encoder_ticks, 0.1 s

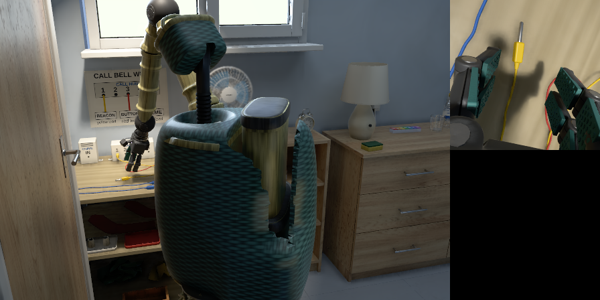R joints 157 10 -28 135 -46 11 -18, 561 -477 87, 44 -14 -89, 51 -78 37, 63. Torso joints 488. Base. Camera -283 1027 707, 24 -92 -32, -97 -25 -1
3834,2166,1726,3588,1523,2170,1838,63,488,0,0,2048

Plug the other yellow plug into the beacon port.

3838,2180,1733,3581,1515,2146,1839,63,488,0,0,2048
